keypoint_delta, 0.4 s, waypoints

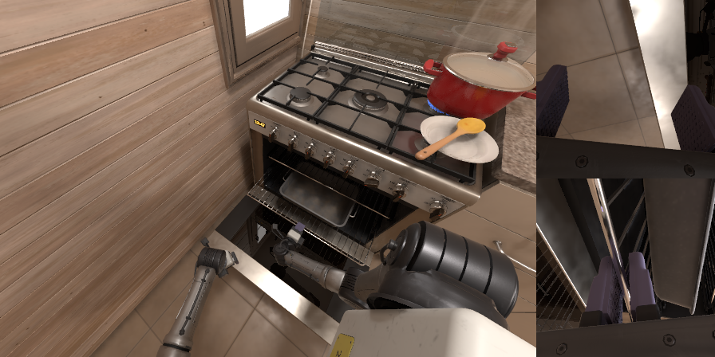R 158 898 340, 55 26 80, 15 -97 21, 11. L -180 835 151, 2 100 7, 88 -5 48, 94. Base. Head -54 55. Camera 1024, 0 82 58, 100 0 0

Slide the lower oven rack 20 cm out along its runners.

R498499500496529494504477506 L499500500500500499500499499 B500500500
